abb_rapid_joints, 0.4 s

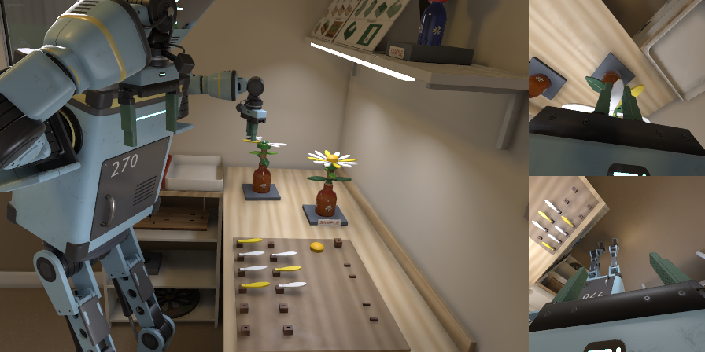R joints 128 46 -65 119 127 -116 85, 303 -206 519, 0 0 -100, 0 -100 0, 110. L joints 107 127 -89 105 90 -94 -142, 120 677 267, -2 -1 -100, -87 49 1, 19. Torso joints 485. Base. Camera 760 -807 733, -33 87 -36, 92 38 7
T_ROB_R: MoveAbsJ [128.4,45.9,-65.1,118.5,127.4,-115.7,85.2], vmax, fine, tool0;
T_ROB_R: g_MoveTo 110.0;
T_ROB_L: MoveAbsJ [107.4,127.4,-89.2,104.9,89.6,-94.1,-141.9], vmax, fine, tool0;
T_ROB_L: g_MoveTo 19.3;
Set_torso [485.3];
Set_base [0.0,0.0,0.0];

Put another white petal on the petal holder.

T_ROB_L: MoveAbsJ [107.4,127.7,-91.5,105.4,88.6,-91.7,-142.1], vmax, fine, tool0;
T_ROB_L: g_MoveTo 9.3;
Set_base [0.0,-0.1,0.0];
